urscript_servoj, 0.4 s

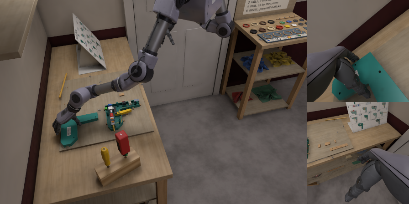R joints -29 1 136 -157 91 -165, 222 -64 1049, -37 43 -82, 92 6 -39, 96, tips 15 -12 123, 26 105 124, 5 106 125, -16 106 122, -40 102 103. L joints 2 38 59 17 -36 40, 411 665 895, 0 0 -100, -72 -69 0, 96, tips 15 10 124, 25 -98 127, 5 -103 125, -16 -104 122, -39 -100 105. Torso joints 730. Base. Camera -431 1170 1846, 39 -62 -68, -87 -50 -4
servoj([-0.5035, 0.0225, 2.3794, -2.7340, 1.5845, -2.8826]) # right
rq_move(0) # right
set_thumb([0.015, -0.012, 0.123]) # right
set_index([0.026, 0.105, 0.124]) # right
set_middle([0.005, 0.106, 0.125]) # right
set_ring([-0.016, 0.106, 0.122]) # right
set_little([-0.040, 0.102, 0.103]) # right
servoj([0.0370, 0.6614, 1.0327, 0.2990, -0.6296, 0.6965]) # left
rq_move(1) # left
set_thumb([0.015, 0.010, 0.124]) # left
set_index([0.025, -0.098, 0.127]) # left
set_middle([0.005, -0.103, 0.125]) # left
set_ring([-0.016, -0.104, 0.122]) # left
set_little([-0.039, -0.100, 0.105]) # left
set_torso([0.730])
set_base([0.000, 0.000, 0.0000])

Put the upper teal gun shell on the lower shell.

servoj([0.0476, 0.6513, 1.0098, 0.2913, -0.6150, 0.6894]) # left
rq_move(0) # left
set_index([0.026, -0.103, 0.125]) # left
set_middle([0.005, -0.103, 0.126]) # left
set_ring([-0.016, -0.103, 0.121]) # left
